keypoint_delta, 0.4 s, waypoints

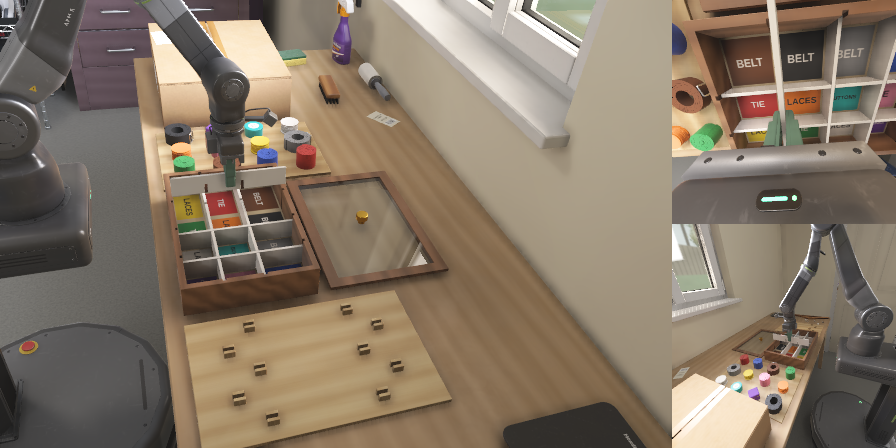R -172 735 1065, 0 100 -1, 30 -1 -95, 5. Base. Camera 853, 5 62 78, 100 -8 0

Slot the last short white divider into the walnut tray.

R496513508501499496498499506 B500500500
